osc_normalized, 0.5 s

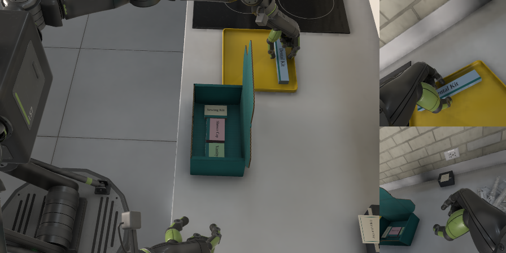R 509 -340 193, 17 80 -57, 98 -21 0, 24, tips 15 20 124, 15 74 126, 6 43 74, -10 40 66, -21 39 60. L 731 276 29, 0 -16 -99, -100 -2 0, 21, tips 15 -22 124, 15 -72 125, 6 -44 75, -10 -40 66, -21 -39 60. Base. Camera 506 -711 1023, -2 58 -81, 100 5 0

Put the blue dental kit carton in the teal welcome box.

[0.000, 0.000, 0.000, 0.000, 0.000, 0.000, 0.49, 0.000, 0.000, 0.000, 0.000, 0.000, 0.000, 0.000, 0.000, 0.000, 0.000, 0.000, 0.000, 0.000, 0.000, 0.000, 0.001, -0.006, -0.058, 0.000, 0.000, 0.000, 0.56, 0.000, 0.000, 0.000, 0.000, 0.000, 0.000, 0.000, 0.000, 0.000, 0.000, 0.000, 0.000, 0.000, 0.000, 0.000, 0.000, 0.000, 0.000]
